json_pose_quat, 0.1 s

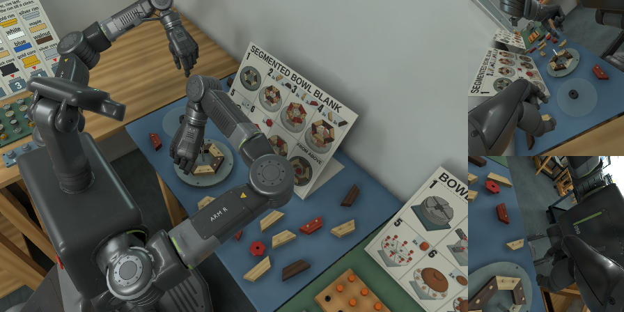R 309 27 125, -10 20 -97, -78 -63 -5, 21, tips 15 22 124, 15 72 126, 6 43 74, -10 40 66, -21 39 60. L 486 344 164, 0 0 -100, 1 100 0, 22, tips 15 -21 124, 15 -72 125, 6 -44 74, -10 -40 66, -21 -39 60. Base. Camera 59 -530 931, 36 50 -79, 80 -59 -1
{"right": {"position": [0.309, 0.027, 0.125], "rotation": [0.070, -0.898, 0.426, 0.088], "gripper": 0.021, "thumb": [0.015, 0.022, 0.124], "index": [0.015, 0.072, 0.126], "middle": [0.006, 0.043, 0.074], "ring": [-0.010, 0.040, 0.066], "little": [-0.021, 0.039, 0.060]}, "left": {"position": [0.486, 0.344, 0.164], "rotation": [0.002, -0.003, -1.000, -0.002], "gripper": 0.022, "thumb": [0.015, -0.021, 0.124], "index": [0.015, -0.072, 0.125], "middle": [0.006, -0.044, 0.074], "ring": [-0.010, -0.040, 0.066], "little": [-0.021, -0.039, 0.060]}, "base": [0.000, 0.000, 0.000]}

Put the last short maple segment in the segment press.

{"right": {"position": [0.307, 0.018, 0.120], "rotation": [0.055, -0.925, 0.371, 0.057], "middle": [0.006, 0.044, 0.073], "ring": [-0.010, 0.040, 0.065], "little": [-0.021, 0.039, 0.059]}, "left": {"gripper": 0.021, "index": [0.016, -0.072, 0.125], "ring": [-0.010, -0.040, 0.065], "little": [-0.021, -0.039, 0.059]}}
